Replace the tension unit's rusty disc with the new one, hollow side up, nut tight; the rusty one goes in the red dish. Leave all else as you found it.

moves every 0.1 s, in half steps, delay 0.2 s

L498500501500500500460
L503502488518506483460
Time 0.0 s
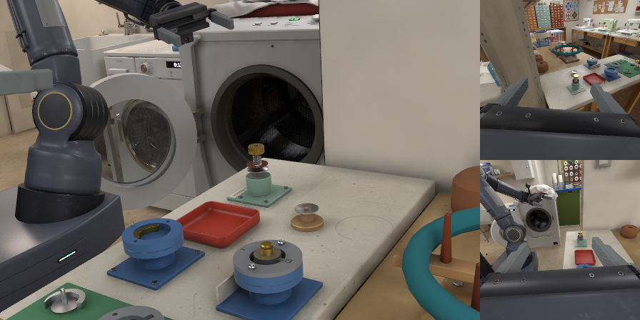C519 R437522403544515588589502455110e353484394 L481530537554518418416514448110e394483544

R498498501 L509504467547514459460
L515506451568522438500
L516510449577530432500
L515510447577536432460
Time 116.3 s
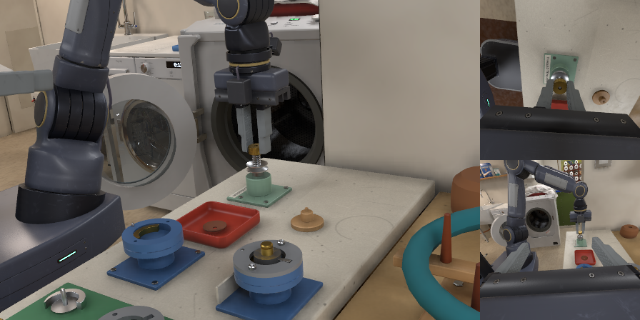C519 R437522403544515588589503455110e353484394 L501572471499600500571501430022e447481518

L498498501501620497500
L500498500500594500500
L500498500500546500500
hold
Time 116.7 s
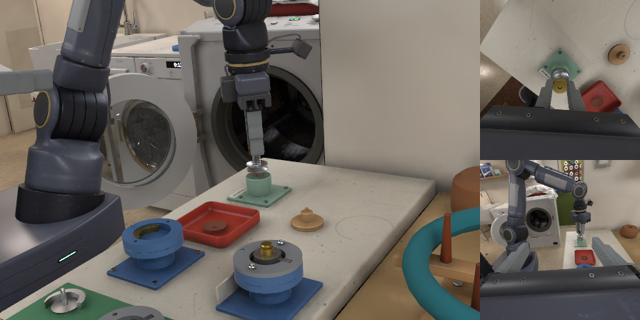C519 R437522403544515588589503455110e353484394 L501572471500600500498500400023e448481520

hold
L498498501500514500500
L498498501500526500500
L498498501500520500500
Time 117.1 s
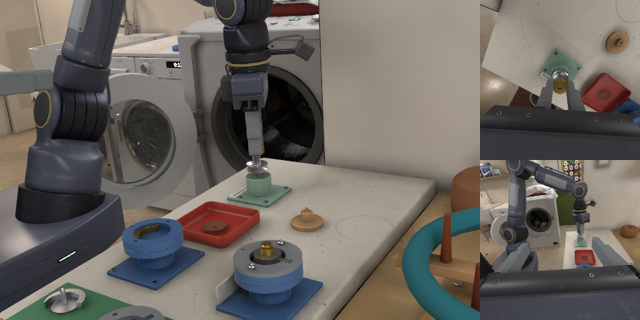C519 R437522403544515588589503455110e353484394 L501572471500600501488501401022e448481520

hold
hold
hold
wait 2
L496498500
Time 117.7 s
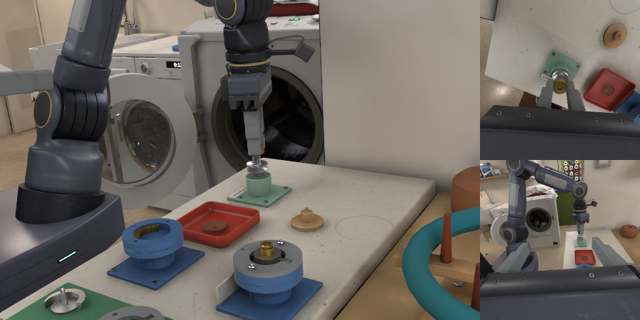C519 R437522403544515588589503455110e353484394 L501572471500600500481501402022e448481520

hold
hold
L496498502500502500528
hold
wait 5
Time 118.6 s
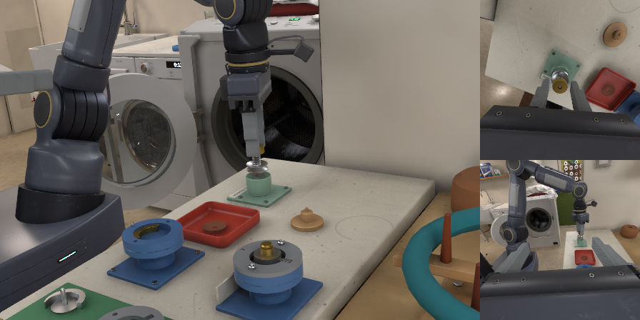C519 R437522403544515588589502455110e353484394 L501572471500600501480501402050e448481520

hold
L498490501
L498472501
L498450501494496492500
L500430500486488474500
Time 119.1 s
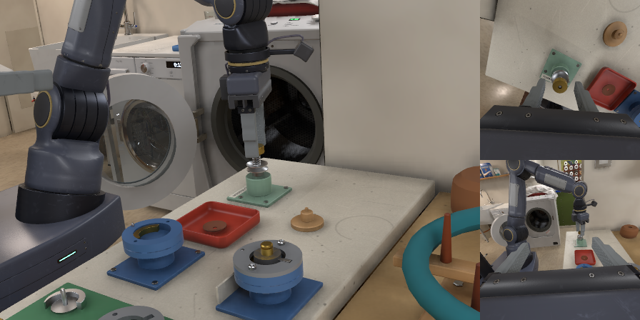C519 R437522403544515588589503455110e353484394 L501570471500600501480501402050e447481521

L495418504477482460500
L487412506470478454500
L480424509472480458500
L475446513480486470500
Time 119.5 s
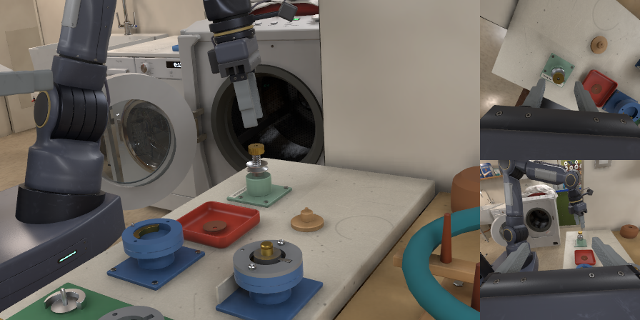C519 R437522403544515589589503455110e353484394 L501555472522597489489491401050e433479537

L479470512488492483500
L489488505495498494500
L496496502
hold
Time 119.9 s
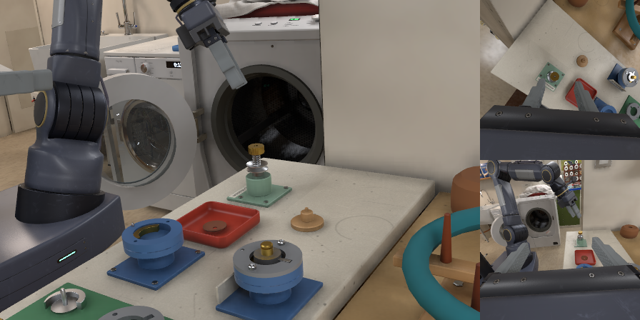C519 R437522403544515589589503455110e353484394 L496545474542588479495480402050e424482547

hold
hold
hold
hold
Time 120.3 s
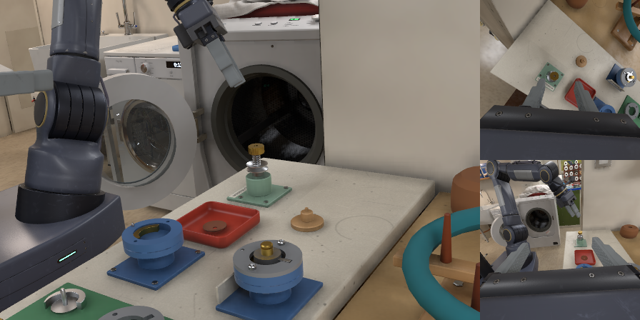C519 R437522403544515588589503455110e353484394 L496544474542588479495480402050e424482547

hold
hold
hold
hold
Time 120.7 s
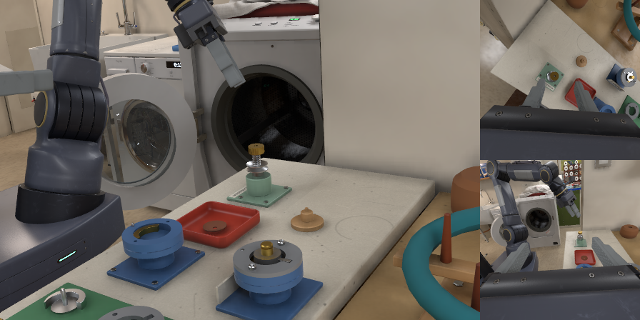C519 R437522403544515588589503455110e353484394 L496544474542588479495480402050e424482547

done
